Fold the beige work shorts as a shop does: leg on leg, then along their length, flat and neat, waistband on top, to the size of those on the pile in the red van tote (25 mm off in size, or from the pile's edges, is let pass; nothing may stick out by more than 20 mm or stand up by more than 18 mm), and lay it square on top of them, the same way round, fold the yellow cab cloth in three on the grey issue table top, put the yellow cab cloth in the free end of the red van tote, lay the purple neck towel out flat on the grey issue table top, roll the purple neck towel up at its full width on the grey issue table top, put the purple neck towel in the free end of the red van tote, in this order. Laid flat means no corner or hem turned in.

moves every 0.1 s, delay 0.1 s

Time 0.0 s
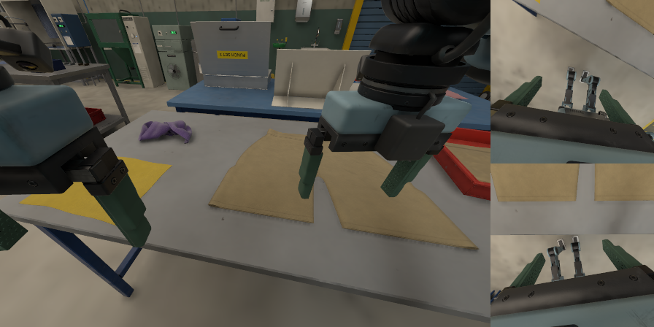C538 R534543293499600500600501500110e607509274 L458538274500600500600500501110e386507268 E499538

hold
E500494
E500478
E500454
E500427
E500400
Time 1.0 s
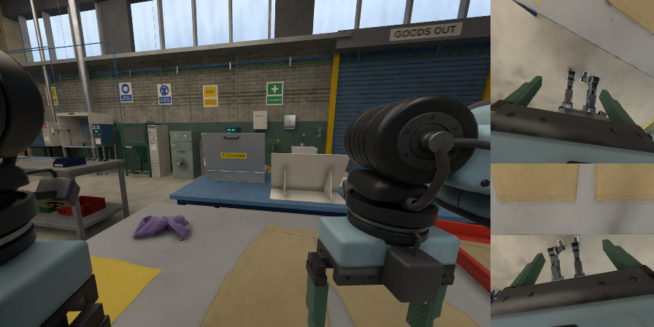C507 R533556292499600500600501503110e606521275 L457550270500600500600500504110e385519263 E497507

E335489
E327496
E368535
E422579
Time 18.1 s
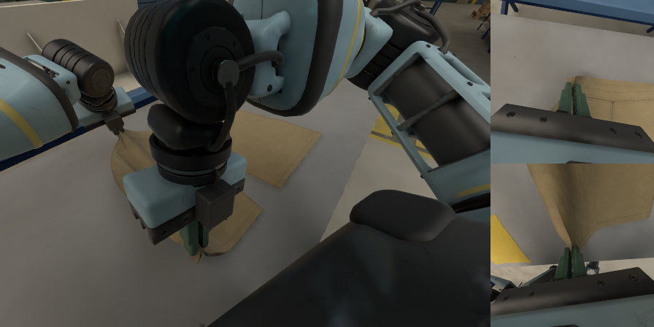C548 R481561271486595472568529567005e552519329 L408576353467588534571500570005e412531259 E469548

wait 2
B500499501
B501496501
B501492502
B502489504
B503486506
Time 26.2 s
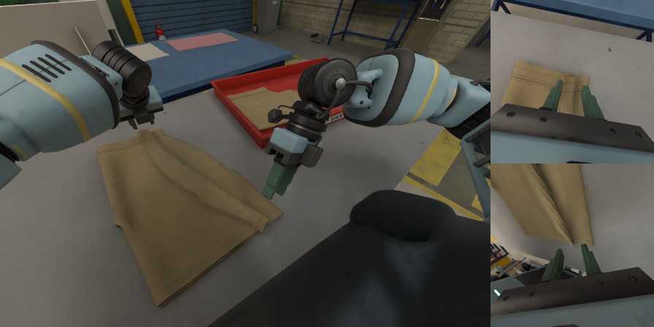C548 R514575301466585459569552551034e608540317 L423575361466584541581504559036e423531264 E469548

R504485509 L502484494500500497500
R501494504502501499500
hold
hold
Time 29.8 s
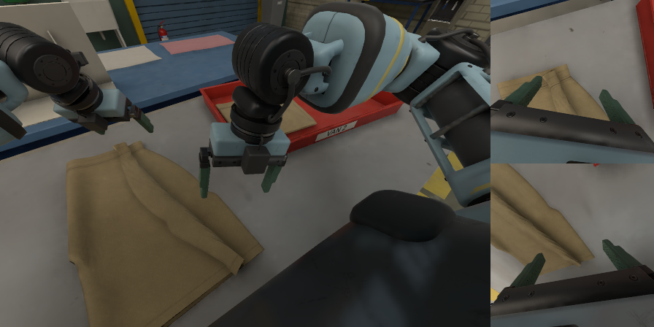C548 R493569297479597487595523520110e579527329 L422569343497590544600501504110e398528248 E469548

R478502491503514494500 L497504485497518500500
R477502491502514495500 L497504485497518500500
R476503490501514495500 L495504485497518500500
R474504489501514496500 L495505484497518501500
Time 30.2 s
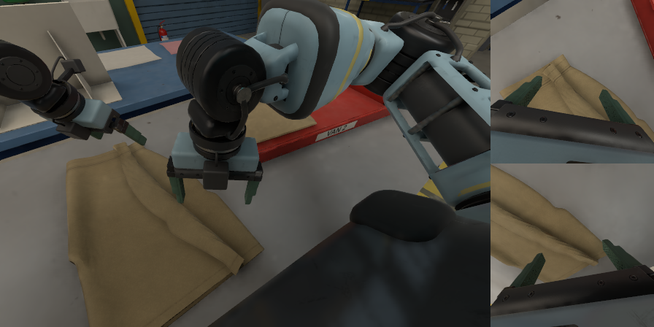C548 R483570294486599495599514501110e562523330 L420571337509591540598500478110e392531244 E469548

R473505488501514497500 L495506484497518502500
R474506488501513497500e463493492 L494507484497518502500
R475507488500513497500e466493491 L494507485497518502500
R476508488500513497500 L494508485497517502500
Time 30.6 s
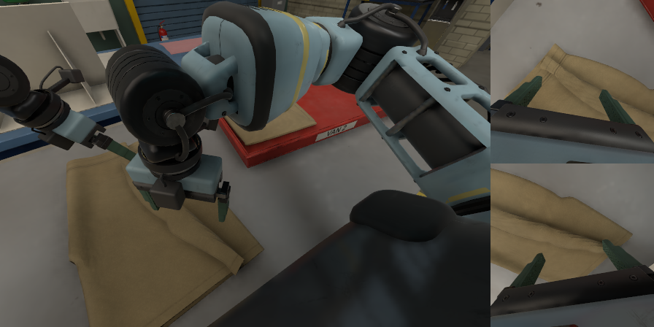C548 R472573289491600498598508481110e546520328 L418573330516593533588501452110e389534240 E469548

R478510489500513497500 L495510487497516501500
R481510491501512497500 L495510488497516501500
R484511492501512497500 L496511490497515502500
R487511493500511497500 L498511492497514502500
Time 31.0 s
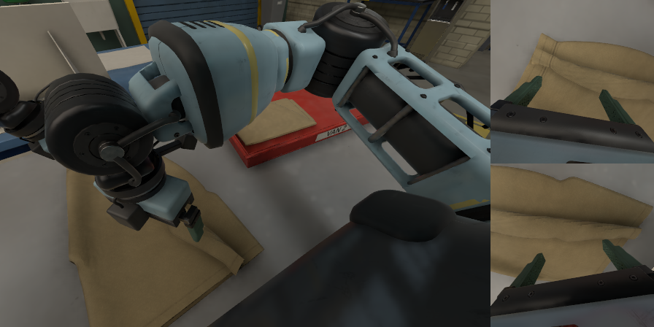C548 R463577284496600500593504463110e533520324 L416577324521595524574501432110e387536238 E469548

R491512495500510497500 L499511495498512501500
R494512497500509498500 L499512497499510501500e501502502
R496514497500507499500 L499514498499507500500
R497517498500505500500 L499516498500505500500
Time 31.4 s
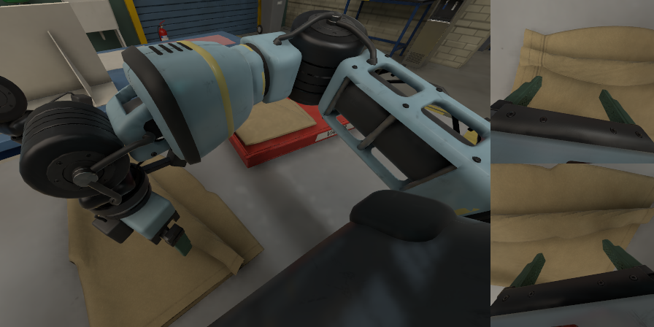C548 R459582282500600500586500449110e526521322 L415583322523596518561500421110e387538238 E469548

R498518498500503500500 L500516498500504500500
R499516499500502500500 L500514499500503500500
R500510500 L500508500
hold
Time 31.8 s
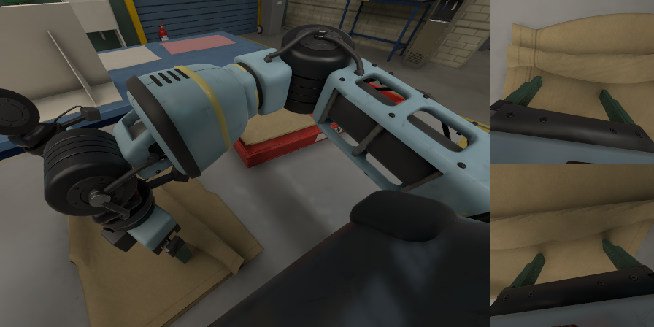C548 R458589282500600500584500445110e524525321 L415589322524596517557500418110e387541238 E469548

R500500500
hold
L501500501
R503501502 L504501503
R507502505 L508502505
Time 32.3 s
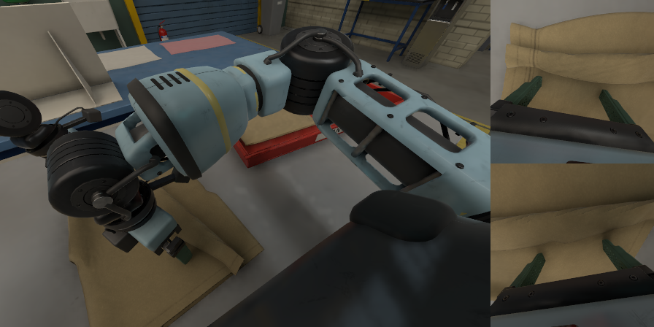C548 R458590282500600500584500445110e524526322 L415589322524596517557500418110e387542238 E469548

R510502507500501500500 L510501507500499500500
R511501508500502500500e512495505 L511500509500497500500
R512501508500503500500e514497506 L513500510500495500500
R513500509500503500500e514499506 L514500510500494500500
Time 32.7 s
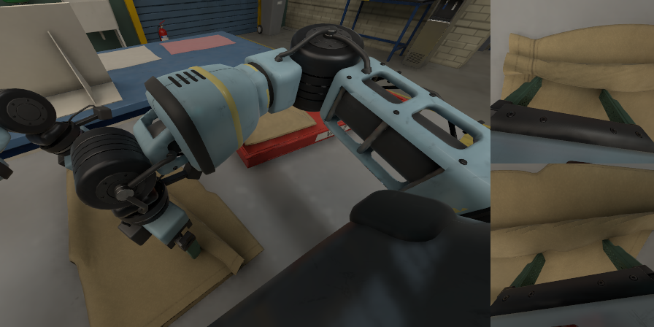C548 R463590285500600500583500444110e528525323 L419590325524596517559500419110e389542241 E469548

R514500510500503500500e517499507 L514500510500494500500
R514500510500504500500 L513500510500495500500
R513500509500504500500 L513500509500495500500
R512500509500503500500 L512501508500494500500
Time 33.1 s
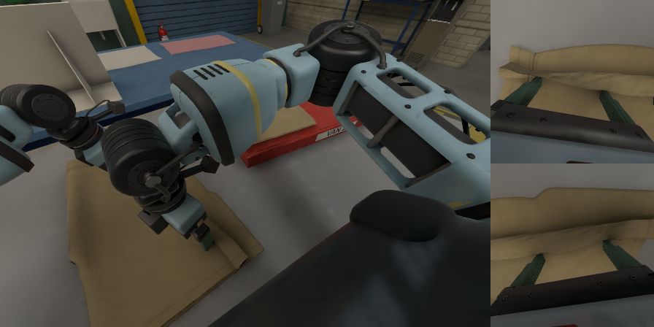C548 R468590289500600500580500439110e534524326 L425589329522596519565500424110e393542245 E469548

R511500508500502500500 L510500507500495500500
R510500506500502499500 L508500506500496500500
R508500505500502499500 L506500505501496500500e503496503
R506500504500502500500 L504500503501497500500
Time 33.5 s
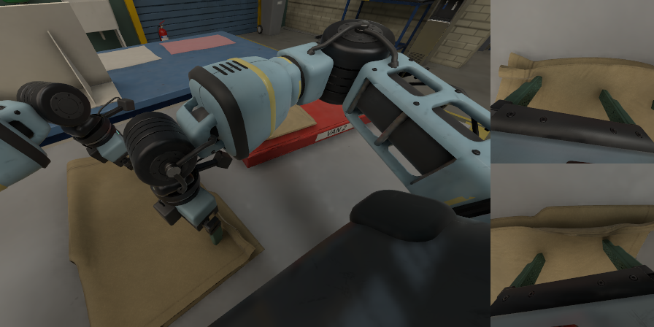C548 R473590292500600500577500437110e540525328 L430590332521596520571500429110e396542248 E469548

hold
L501500501
hold
L500500500
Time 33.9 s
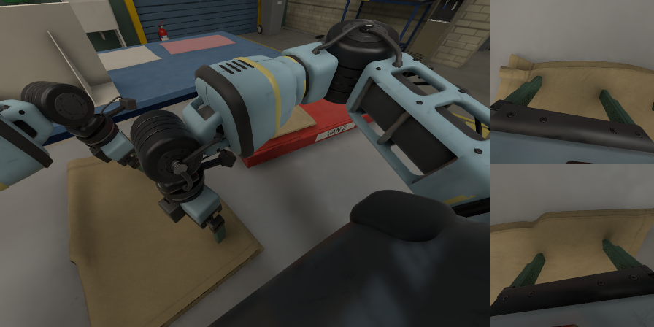C548 R474590293500600500577500436110e542525328 L430589333520595522572500431110e396541248 E469548

hold
R500499500500500500490 L500497499500500500490
R500495501500501500490 L499491498500501500490
R500490502500502500490 L498485495500502500490
R500487503500502500476 L497484492499503500476
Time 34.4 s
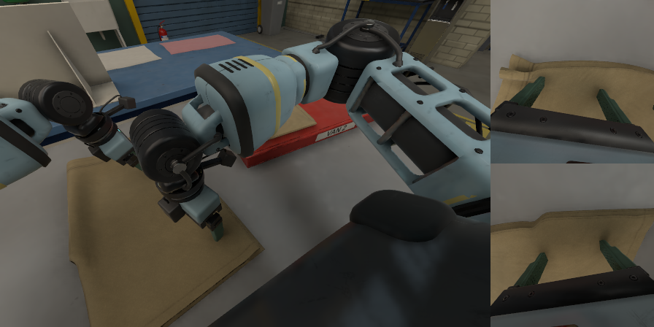C548 R474589293500600500576500435100e542524328 L430588332521595521572500430100e396540248 E469548

R500487504500502500500 L496485488499504501500
R499487506500504500500 L495487482499504501500
R499487509500505500500 L493488475499504501500
R498487512500505500500 L491490469499504501500
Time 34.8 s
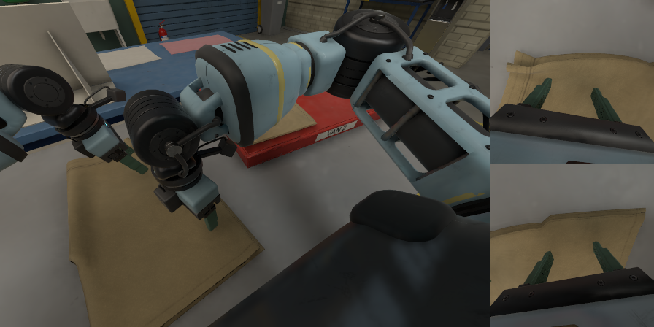C548 R474584295500600500573500432076e543522328 L428581327521596520568500427076e393537244 E469548

R497488515500505500500 L490491464499503501500e478492472
R496490516500505500500 L490492460498503501500e478495470
R495492517501506500500 L491493459498504501500e479498468
R495495516501506499500 L492497460498504501500e482499470
